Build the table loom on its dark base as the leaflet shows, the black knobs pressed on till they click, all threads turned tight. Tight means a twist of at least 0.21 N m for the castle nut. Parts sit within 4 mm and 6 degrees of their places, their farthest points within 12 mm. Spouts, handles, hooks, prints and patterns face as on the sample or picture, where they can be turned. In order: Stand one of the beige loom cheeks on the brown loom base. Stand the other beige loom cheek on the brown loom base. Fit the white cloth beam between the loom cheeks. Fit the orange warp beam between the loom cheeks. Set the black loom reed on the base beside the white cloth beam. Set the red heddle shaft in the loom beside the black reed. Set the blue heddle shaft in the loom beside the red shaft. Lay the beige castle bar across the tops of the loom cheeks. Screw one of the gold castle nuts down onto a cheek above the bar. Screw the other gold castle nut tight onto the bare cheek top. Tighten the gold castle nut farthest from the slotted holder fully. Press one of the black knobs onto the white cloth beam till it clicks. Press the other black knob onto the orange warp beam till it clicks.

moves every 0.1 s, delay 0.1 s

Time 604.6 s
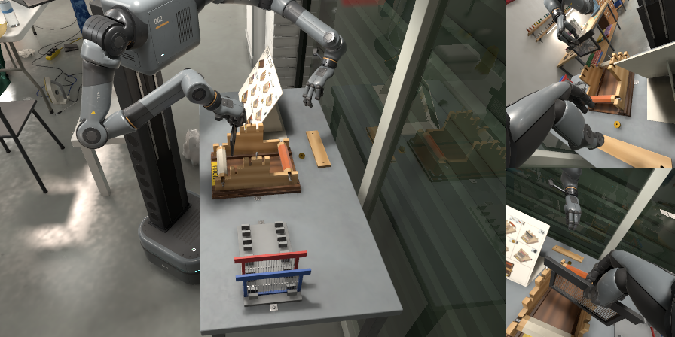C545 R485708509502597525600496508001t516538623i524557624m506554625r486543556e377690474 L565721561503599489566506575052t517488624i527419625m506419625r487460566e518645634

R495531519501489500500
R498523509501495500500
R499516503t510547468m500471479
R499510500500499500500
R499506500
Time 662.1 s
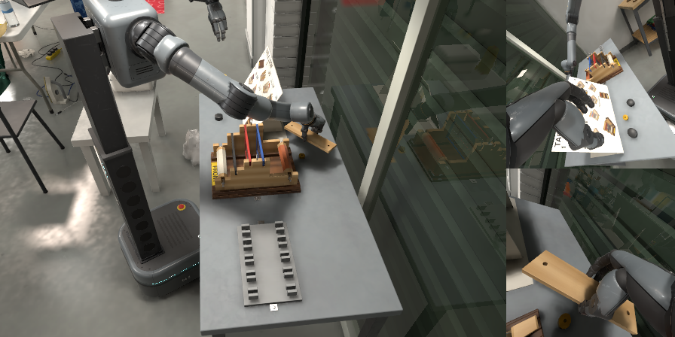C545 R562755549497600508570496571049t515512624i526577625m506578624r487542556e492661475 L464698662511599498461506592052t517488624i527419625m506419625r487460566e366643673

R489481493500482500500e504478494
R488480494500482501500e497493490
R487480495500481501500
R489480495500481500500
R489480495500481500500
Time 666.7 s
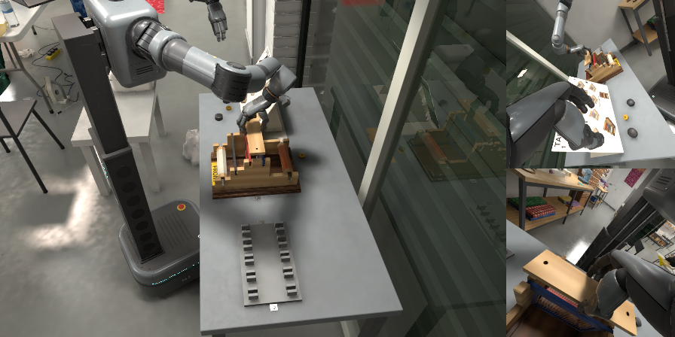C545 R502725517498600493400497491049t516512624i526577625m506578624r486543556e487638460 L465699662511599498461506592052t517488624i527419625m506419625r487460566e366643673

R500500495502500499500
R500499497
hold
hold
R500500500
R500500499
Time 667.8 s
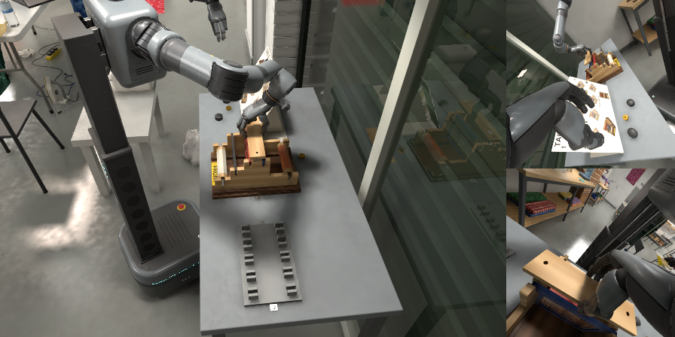C545 R503726514499600496400499492049t516512624i526577625m506578624r486543556e485636458 L464699662511599498461506592052t517488624i527419625m506419625r487460566e366643673

R499503500
hold
hold
hold
R500500501
R500500503
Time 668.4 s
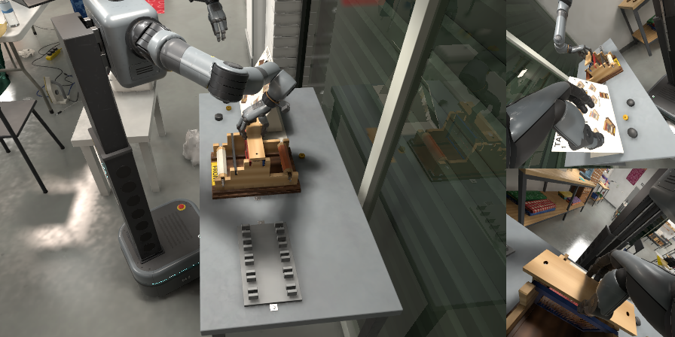C545 R502727514499600497400499492049t516512624i526577625m506578624r486543556e485636458 L464699662511599498461506592052t517488624i527419625m506419625r487460566e366643673

R500500504499500500500
R500500504
R499500504
R499500504
R499500504
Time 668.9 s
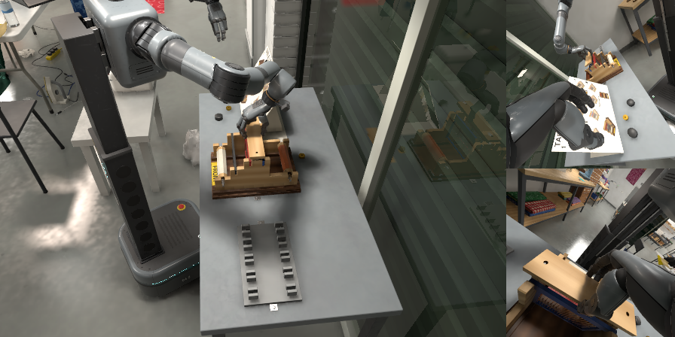C545 R502727516499600496400499492049t516512624i526577625m506577624r486543556e486638459 L465699662511599498461506592052t517488624i527419625m506419625r487460566e366643673

R499500503
R500499502
R500499501
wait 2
R500500501
R500500501499499500500
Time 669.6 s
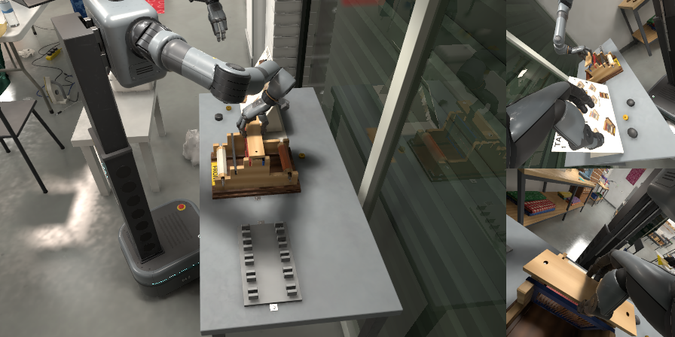C545 R502727517499600496400499492049t516512624i526577625m506577624r486543556e487639459 L464699662511599498461506592052t517488624i527419625m506419625r487460566e366643673

R500500501
R500501501499500500500
R500502501498500500500
R500502501498500500500
R500502501498500500500
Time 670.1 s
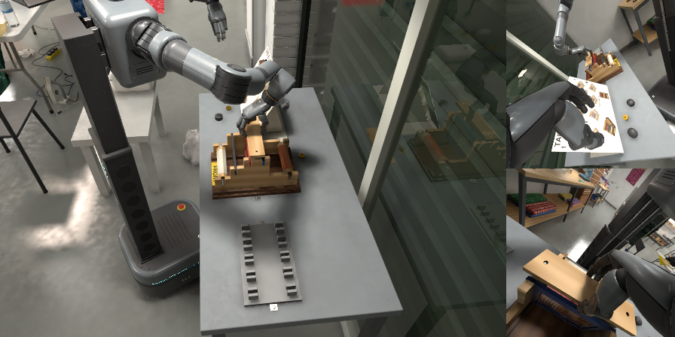C545 R502728518499600494400498491049t516512624i526577625m506577624r486543556e487640460 L464699662511599498461506592052t517488624i527419625m506419625r487460566e366643673

R500502501498500499500
hold
hold
hold
R499502500
R499505500
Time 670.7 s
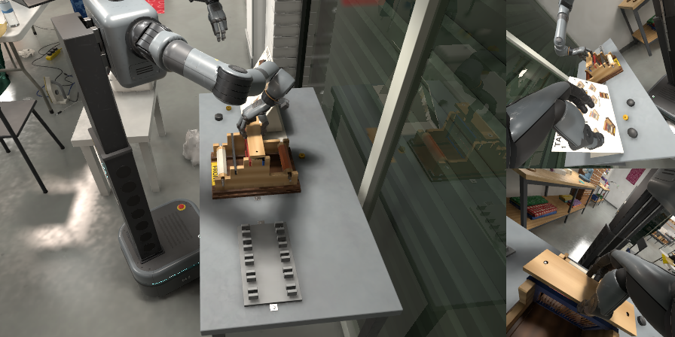C545 R502729518500600491400499491049t516512624i526577625m506577624r486543556e488641461 L464699662511599498461506592052t517488624i527419625m506419625r487460566e366643673

R500507499
R500509499
R499509499
R500507499t506546486i498477495m500478493
R500503500t502517498i499492499m500492498
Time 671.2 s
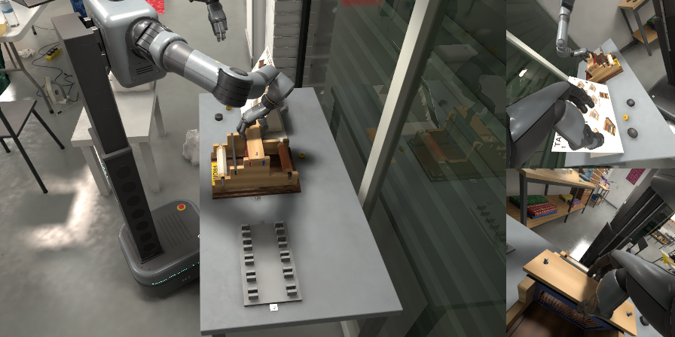C545 R502733517500600491400499491049t516512624i526577625m506577624r486543556e488643462 L465699662511599498461506592052t517488624i527419625m506419625r487460566e366643673

Rt500499500i500501500m500500501
Rt500499500i500501500m500501500
Rt500499500i500502500m500502500
Rt500499500i500502500m500502500
Rt500496499i501505500m500505500r500499502
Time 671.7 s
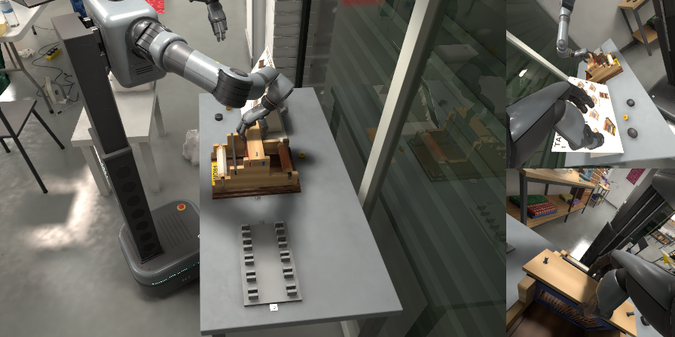C545 R502734517500600491400499491054t516509624i526579625m506579625r486543556e488644462 L464699662511599498461506592052t517488624i527419625m506419625r487460566e366643673

Rt500493499i501510500m500510500r500499505
Rt501491500i501514500m500514500r500497506
Rt501495501i501509500m500509500r500498506
Ri500502500m500503500r500499505
Rt500501500r500500504
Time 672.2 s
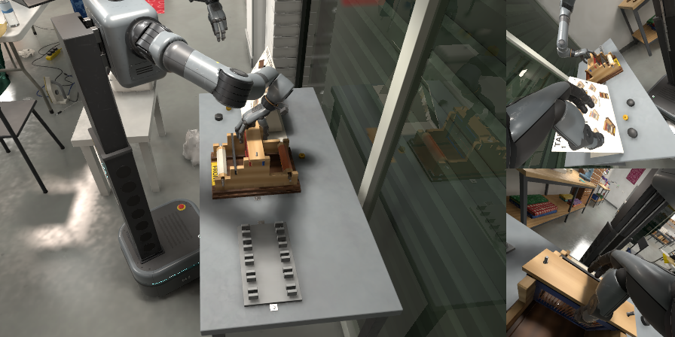C545 R502734517500600491400499491077t517500623i528593625m506593625r487540563e488644462 L464699662511599498461506592052t517488624i527419625m506419625r487460566e366643673

hold
hold
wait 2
R500499500
R500498500
R500498500
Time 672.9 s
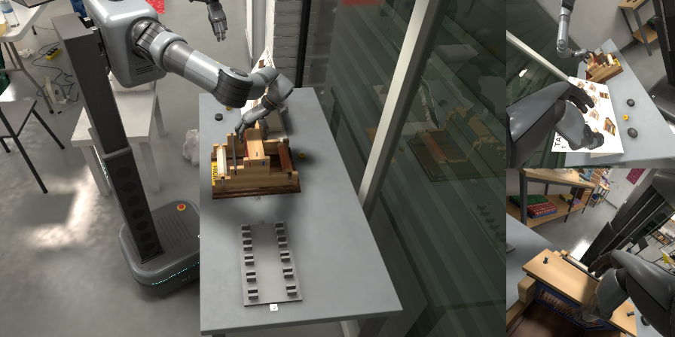C545 R502734517500600491400499491075t517501624i528592625m506593625r487540566e488644462 L464699662511599498461506592052t517488624i527419625m506419625r487460566e366643673

hold
hold
R500491500t500503500i500499500m500498500
R500480499t500509500i499493500m500492500
R500468499t500512500i499490500m500488500
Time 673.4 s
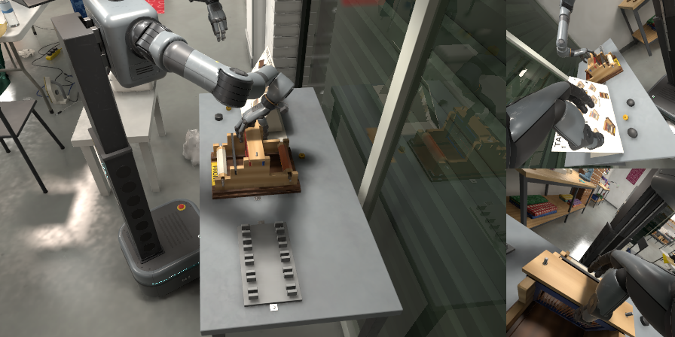C545 R502732518500600491400499491074t517501624i528592625m506592625r487540566e488643461 L465699662511599498461506592052t517488624i527419625m506419625r487460566e366643673

R499459500t500512500i499490500m500488500
R499455500t500504500i499491500m500495500
R500456500t500503500i500496500m500496500
R500467500t500502500i500497499e497481498
R500480500499500501500t500512499i500494499m500492498r500500499
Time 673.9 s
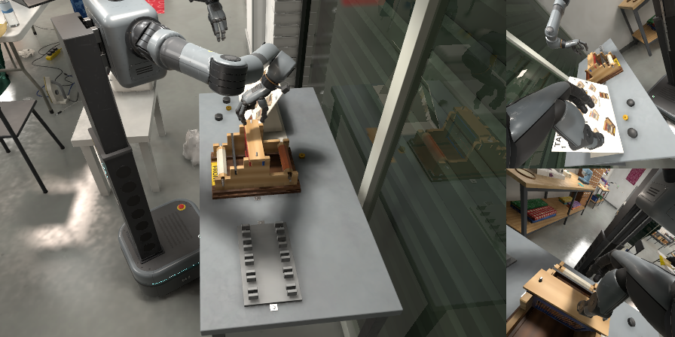C545 R502710517500600492400500491049t517514624i526578625m506580625r487540566e485631458 L464699662511599498461506592052t517488624i527419625m506419625r487460566e366643673

R500491500t500501500i500499500m500499500r500500501
Rt500499500m500501500
R500500500r500500501
Rm500501500
R500500500
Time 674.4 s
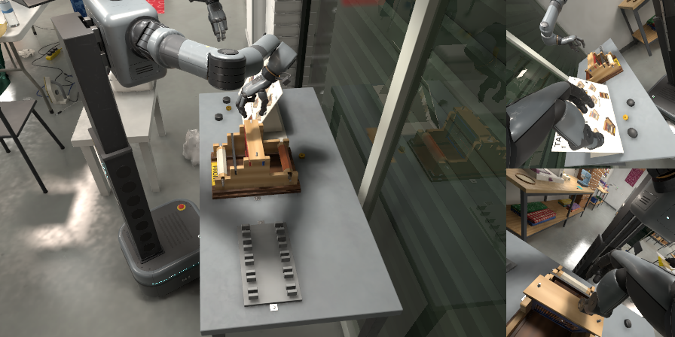C545 R502704517499600491400499491044t517517623i526577625m506577625r487540567e485627458 L465699662511599498461506592052t517488624i527419625m506419625r487460566e366643673

R503502503500502498500
R511507509501507495500
R522514518501514492500
R533522527502522489500e509526509 Le500500500
R542528535504530487500e507536509
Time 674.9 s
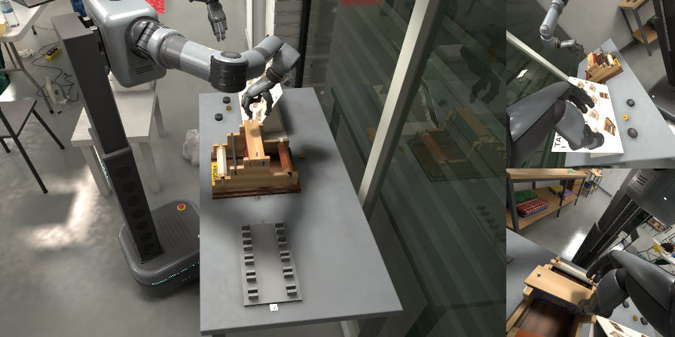C545 R509709523507599491401508507044t517516623i526577625m506577625r487540567e486630459 L464698662511599498461506592052t517488624i527419625m506419625r487460566e366643673

R548532539505538487500e506541512
R552536540507545489500e504545515
R554540537509549492500e498549515
R552544529510552495500e492551515
R548548519511553498500e486551515
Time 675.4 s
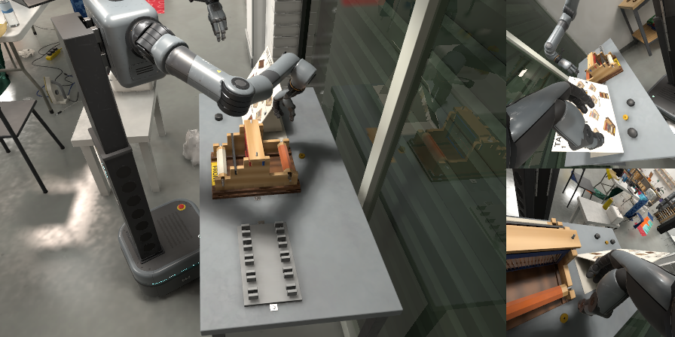C545 R537729543517598489439519577044t517516623i526577625m506577625r487540567e489654467 L464698662511599498461506592052t517488624i527419625m506419625r487460566e366643673

R540551508511552501500e482549514
R531552499510548503500e478544513
R521549492509542504500e477538511
R512544489507534504500e479531509
R506536489505526504500e482523507
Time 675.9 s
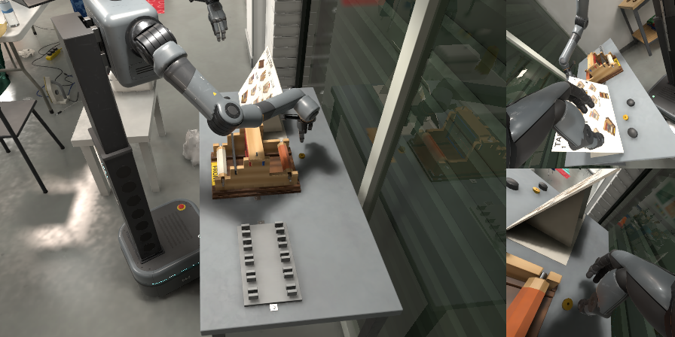C545 R554756545503600496521503598044t517516623i526577625m506577625r487540567e480679476 L465699662511599498461506592052t517488624i527419625m506419625r487460566e366643673

R503524491504517502500e487515505
R501512495502508500500
hold
hold
hold
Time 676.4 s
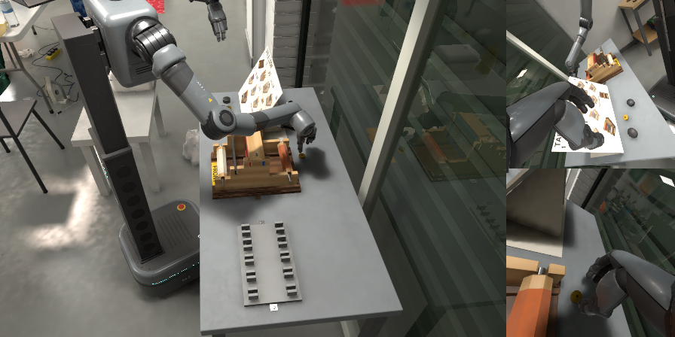C545 R555765543500600500541499591044t517516623i526577625m506577625r487540567e475686478 L464699662511599498461506592052t517488624i527419625m506419625r487460566e366643673

R500504499t500501500i500499500m500499500
R500509499
R499514499
R500519499499501500500
R500521499
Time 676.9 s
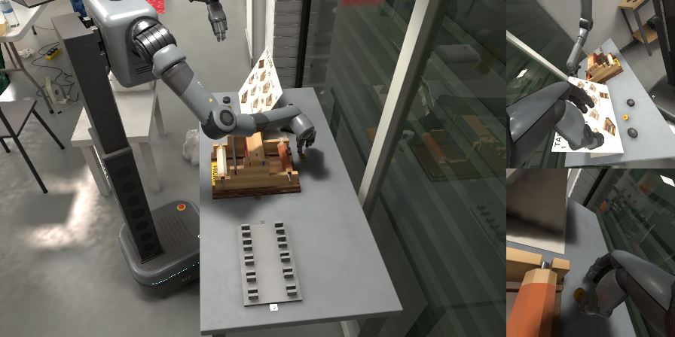C545 R555770542500600500541500591043t517517623i526576625m506576625r487540567e475687480 L464699662511599498461506592052t517488624i527419625m506419625r487460566e366643673

R500521499
R500517498
R500512499
R500506499
hold
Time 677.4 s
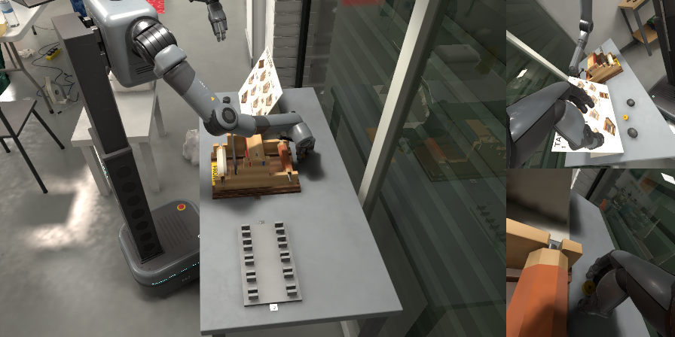C545 R555779542500600500542500591043t517517623i526576625m506576625r487540567e476689486 L464699662511599498461506592052t517488624i527419625m506419625r487460566e366643673

hold
Rt500502500i500497500m500497500
Rt500508500i499491500m500491500
Rt500512500i499488500m500488500
Rt500511500i499487500m500488500
Rt500510500i499493500m500494500
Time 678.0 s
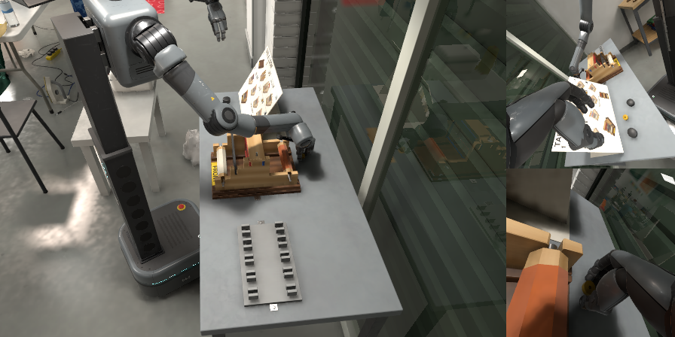C545 R555779542500600500542500591025t517525624i525567625m506566625r487540567e476689487 L464699662511599498461506592052t517488624i527419625m506419625r487460566e366643673

Rt500499499i500498499m500499499
Rt501509497i500494497m500496497r500500498
Rt502518494i499489496m500491496r500500497
Rt503525492i499487496m500489496r500500497
Rr500500497
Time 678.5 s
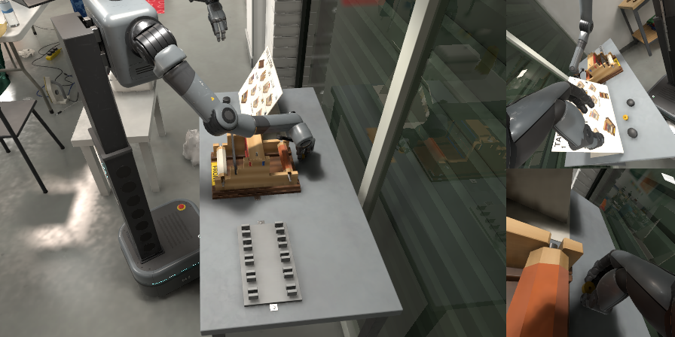C545 R555779541500600499542500591019t517528623i525564624m506563624r487540565e476689486 L464699662511599498461506592052t517488624i527419625m506419625r487460566e366643673

Rt503524492i499487496m500489496r500500497
Rr500500497
Rr500500497
R500499500
R500491500r500501497
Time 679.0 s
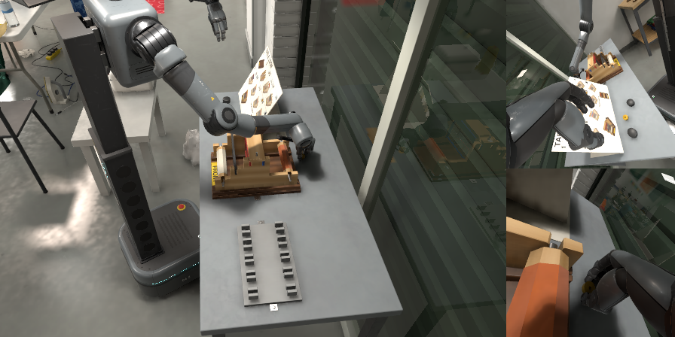C545 R555779541500600499542500591018t517529623i525563624m506562624r487540560e476689486 L464699662511599498461506592052t517488624i527419625m506419625r487460566e366643673

R500481500500498500500
R498471500500492500500
R496464500500486500500m500489495r500501498
R496461500500483500500
R496460500500482500500
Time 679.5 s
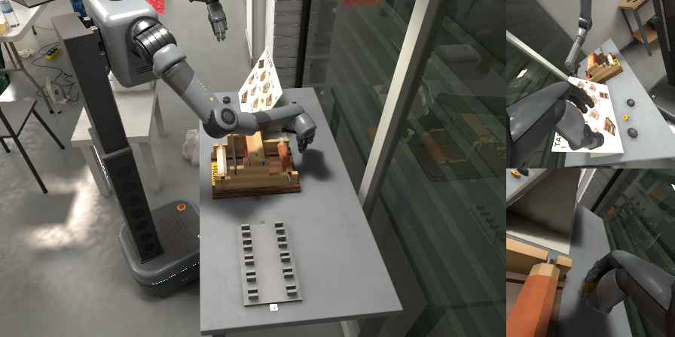C545 R554767541501600499531501595018t517529623i525564624m506562624r487541558e476685480 L464699662511599498461506592052t517488624i527419625m506419625r487460566e366643673

R495460500500482501500
R495460500500481501500
R496460500501481501500
R495460501501481501500
R492463501500481500500
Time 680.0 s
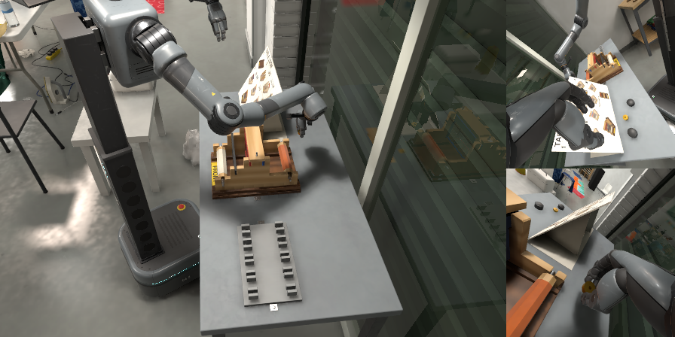C545 R551744541500600500493500600018t517529623i525564624m506562624r487542556e481677474 L464699662511599498461506592052t517488624i527419625m506419625r487460566e366643673

R489468501500481500500
R483475500500482501500
R476482500500482501500
R470489500500481500500
R465494501500481500500e496495489
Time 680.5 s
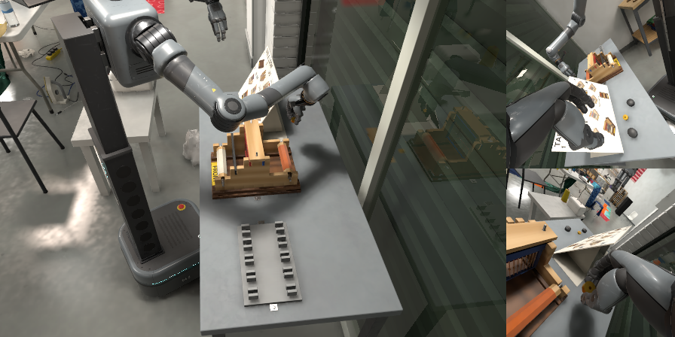C545 R543730542501600500463500593018t517529623i525564624m506562624r487542556e483671471 L465699662511599498461506592052t517488624i527419625m506419625r487460566e366643673

R462496501500481501500
R461495500500482501500
R462492500500482501500
R463490501500481501500
R464488501500481500500
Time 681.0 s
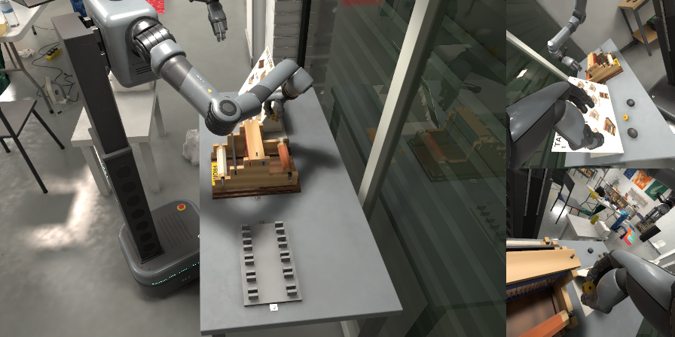C545 R521726542500600500430500571018t517529623i525564624m506562624r487542556e480669465 L464699662511599498461506592052t517488624i527419625m506419625r487460566e366643673

R464486501500482500500
R465487501500483501500
R468490500500484501500
R478498500500489501500
R488505501500494501500
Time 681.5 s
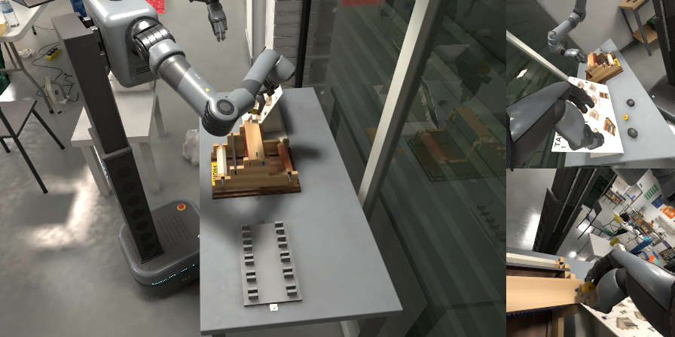C545 R502720542500600501411500545018t517529623i525564624m506562624r487542556e478667461 L464699662511599498461506592052t517488624i527419625m506419625r487460566e366643673

R495509501
R499509500
R501506500
R500503500
hold
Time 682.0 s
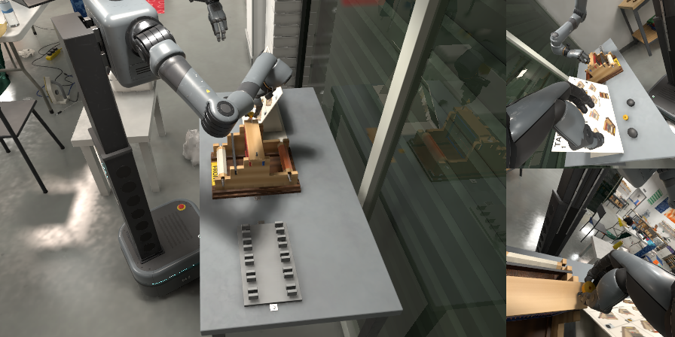C545 R500724543499600501409499542018t517529623i525564624m506562624r487542556e478668462 L465699662511599498461506592052t517488624i527419625m506419625r487460566e366643673

hold
hold
R500500499
R500502499
R500503499501500500500
R500504499
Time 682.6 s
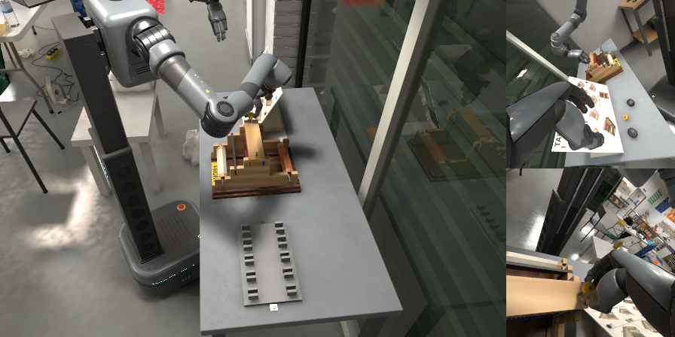C545 R500725542499600501409499542018t517529623i525564624m506562624r487542556e477668461 L464699662511599498461506592052t517488624i527419625m506419625r487460566e366643673

R500505499
R500507500500499500500
R500506500
R501504500
hold
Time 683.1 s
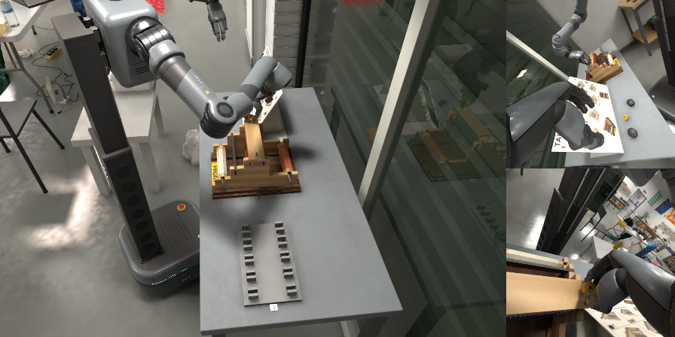C545 R500727542499600502409499541018t517529623i525564624m506562624r487542556e477669462 L464698662511599498461506592052t517488624i527419625m506419625r487460566e366643673

R501504499
hold
hold
R499501499
R498500499
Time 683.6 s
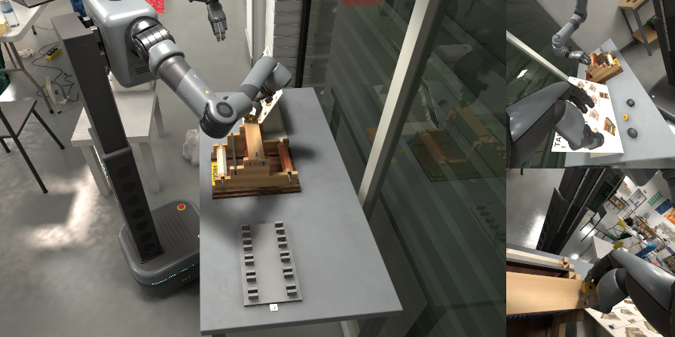C545 R500727542500600502409499541018t517529623i525564624m506562624r487542556e477670462 L464699662511599498461506592052t517488624i527419625m506419625r487460566e366643673

R499501500
R502502500
R503502500
R504502500
R503502499
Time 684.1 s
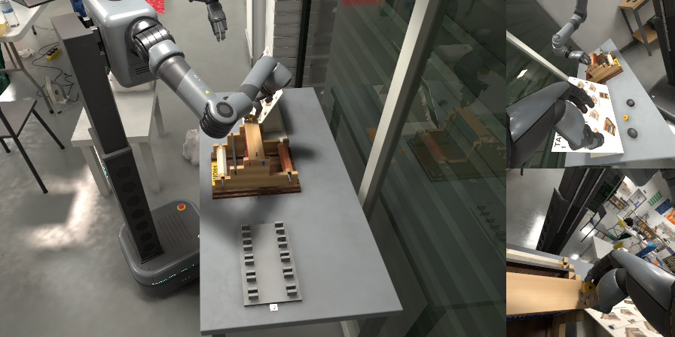C545 R500727542499600502409499541018t517529623i525564625m506562624r487542556e477670462 L464698662511599498461506592052t517488624i527419625m506419625r487460566e366643673

R500502498
R497500499
R496499499
R498499499
R500499499
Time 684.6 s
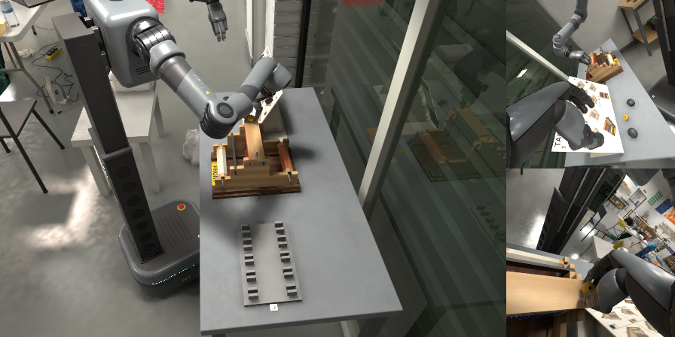C545 R500728542500600502409499541018t517528623i525563624m506562624r487542556e477669461 L465699662511599498461506592052t517488624i527419625m506419625r487460566e366643673

R502499499
R503499499
R501500499
R499500499
R497500499
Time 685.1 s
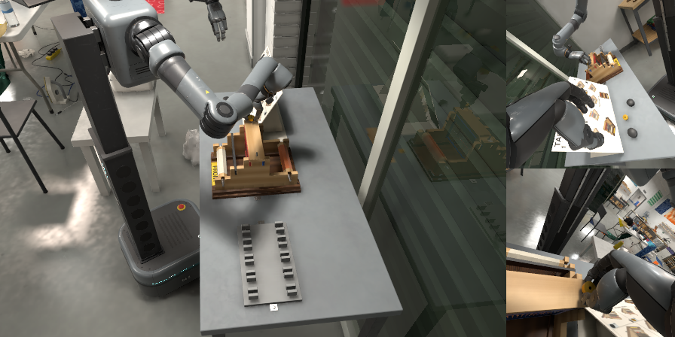C545 R501728542499600502409499541018t517529623i525563625m506562624r487542556e477669462 L464699662511599498461506592052t517488624i527419625m506419625r487460566e366643673

R497500499
hold
R500500501
R500501501
hold
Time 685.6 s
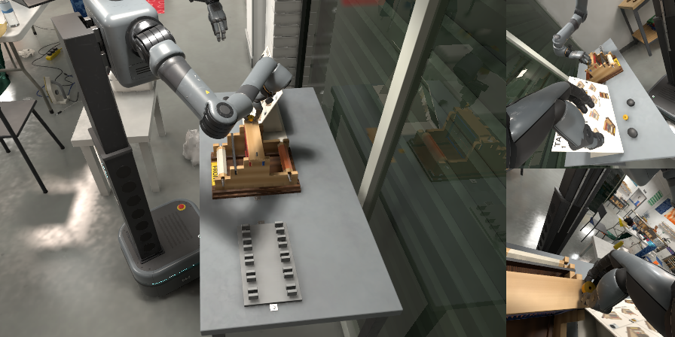C545 R500728542499600502409499541018t517528623i525563625m506562624r487542556e477669461 L465699662511599498461506592052t517488624i527419625m506419625r487460566e366643673

R500501500
hold
hold
hold
R500502500
R500504500500501500500t501518494i499490497m500492497r500501500
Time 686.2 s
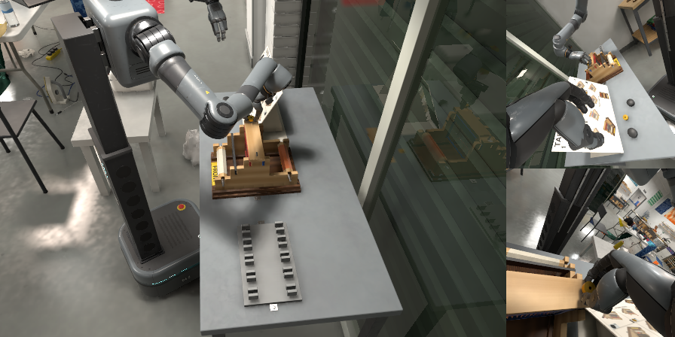C545 R500728542499600502409499541018t517529623i525563625m506562624r487542556e477670462 L464699662511599498461506592052t517488624i527419625m506419625r487460566e366643673

R500503501499504500500t500506498i500497499m500497499
R500501501499507500500t501500500i500501500m500499500r500499500
R500501501499509500500t501501500i500499500m500499500r500499500
R500501501500511500500i500499500m500499500
R500501501500517500500r500499510
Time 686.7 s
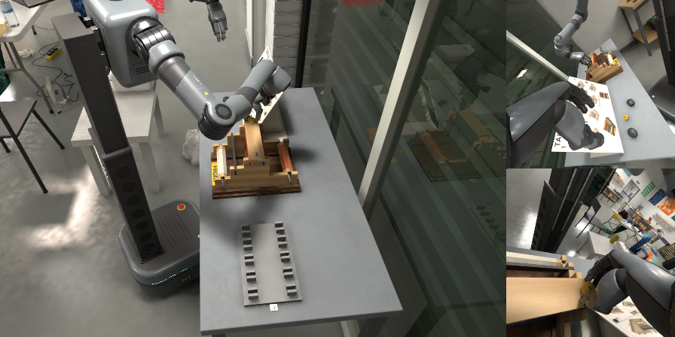C545 R500730542499600500414499552021t517526623i525565625m506563625r487542556e475670461 L464699662511599498461506592052t517488624i527419625m506419625r487460566e366643673

R500501500500525500500t501510498i500495498m500496498r500499509
R500501500500537499500t501514497i499493498m500494498r500500503
R499501500500546500500t502514497r500500497
R498500499501550500500t503516496i499492498m500495498r500500497
R498500500501550500500m500494498r500500497
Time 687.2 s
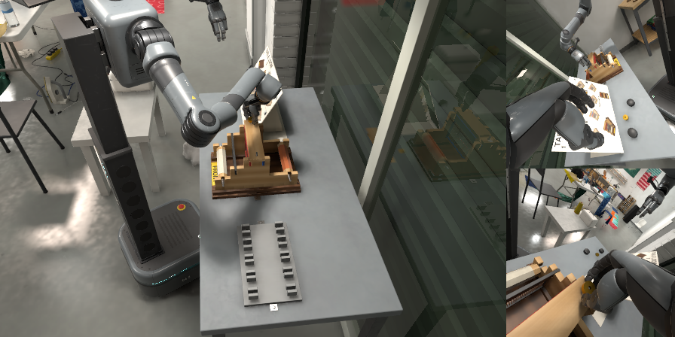C545 R501730542500600500464500593018t516528623i525564625m506561624r487541562e465668451 L465699662511599498461506592052t517488624i527419625m506419625r487460566e366643673

R498501500500550500500t503513497i499493498m500495498e457511487
R498500501500550500500t503510498i500494499m500496499r500501497
R497500501500551499500t503507499i500496499m500498499e442543513
R497500501500551499500t503506499m500499499r500501498
R498500500500551500500t503504499i500497499m500499499r500501500
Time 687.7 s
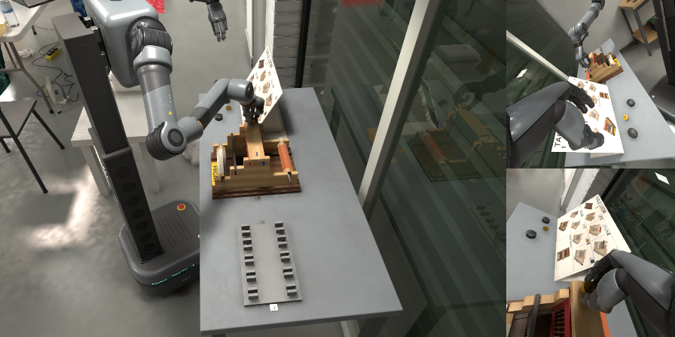C545 R500730542500600500555500583019t516528623i525565625m506562625r487542558e440678447 L465699662511599498461506592052t517488624i527419625m506419625r487460566e366643673

R498501501500551500500t503503499i500497499r500500501
R499501501500551500500t502502500m500499500r500499503
R499501501499551500500t502504499i500495498m500498499
R499501501499551500500t502510498i499493498m500496498e487526558
R499501502499551500500t503515496i499491498m500493498r500501499e508520548
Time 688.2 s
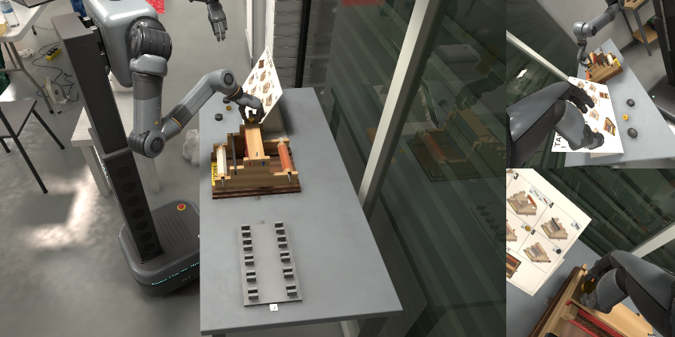C545 R500730543500600501600500502020t517527623i525565624m506562624r487541560e417700473 L464699662511599498461506592052t517488624i527419625m506419625r487460566e366643673

R499500502499551500500t503519494i499489497m500492497r500501498e521515542
R500500501499549500500t502515496i499491498m500494498
R500500501499541501500t501505499i500497499m500499499r500499500e509508549
R500500502500531501500t500499500i500501500m500502500r500499502
R500500502500517501500i500502500m500502500
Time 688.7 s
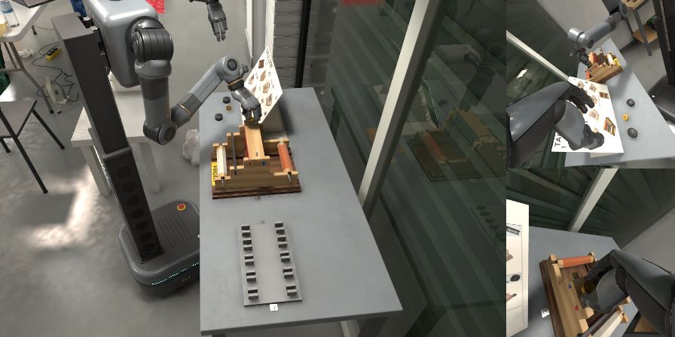C545 R500730543500600501570500429019t516528623i525564625m506561624r487542559e422707499 L464698662511599498461506592052t517488624i527419625m506419625r487460566e366643673

Rt501498500i500503500m500502500r500500501
Rt501498500i500503500m500502500
R500500500499500500500t501494500i501506500m500508500r500500501
Rr500499503
Rt500497500r500499505
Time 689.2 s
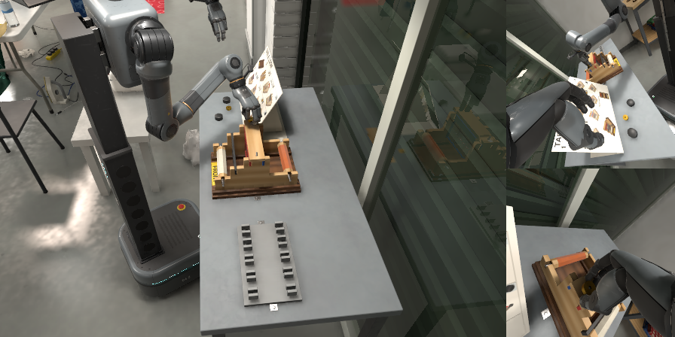C545 R500730543500600500559500419030t517523623i526571625m506569624r487541561e423708504 L464699662511599498461506592052t517488624i527419625m506419625r487460566e366643673

R500500501500498500500
R500500500500487500500m500501500r500500503
R500500499500474500500
R499500499500461500500e498494450
R499499499500451500500
